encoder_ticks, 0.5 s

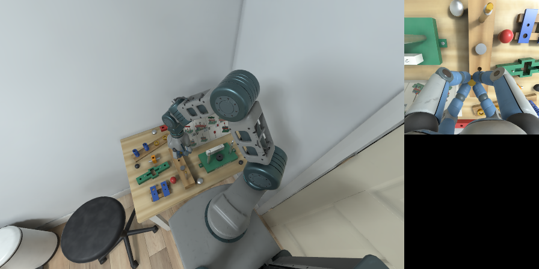R joints 73 -104 26 112 0 42 -13, 426 29 112, 1 0 -100, 72 69 1, 13, tips 0 -15 157, 16 0 157, 0 16 157, -16 0 157. Torso joints 590. Base. Head -28 52. Camera 6 128 795, 54 -29 -79, -47 -88 0
2876,870,2343,3321,2051,2523,1900,13,0,-15,157,16,0,157,0,16,157,-16,0,157,590,0,0,2048,1730,2639

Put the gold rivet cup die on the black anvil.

2978,952,2211,3386,2050,2592,1717,0,0,-7,153,3,0,150,0,3,150,-2,0,150,590,0,0,2048,1731,2639
